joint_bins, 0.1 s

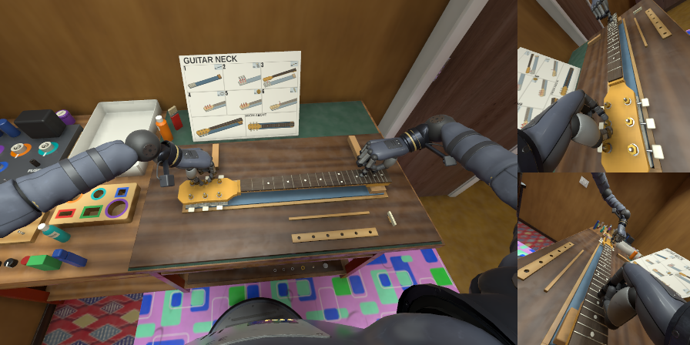R joints 43 61 -54 59 132 -87 -101, 468 -397 930, -7 34 -94, 9 94 33, 0, tips 21 44 80, 17 50 125, 6 43 75, -10 40 66, -22 39 60. L joints 62 41 -81 93 83 -47 -25, 526 92 922, 0 1 -100, -34 94 1, 5, tips 16 -33 124, 17 -60 124, 6 -45 63, -10 -43 56, -22 -42 51. Torso joints 788. Base. Head -9 54. Camera 121 -11 1492, 58 -9 -81, -16 -99 0

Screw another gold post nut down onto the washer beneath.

128 128 128 128 128 128 128 1 128 128 128 128 128 128 128 128 128 128 128 128 128 128 128 112 127 145 140 86 115 179 11 128 128 128 128 128 128 128 128 128 128 128 128 128 128 128 128 128 128 128 128 128
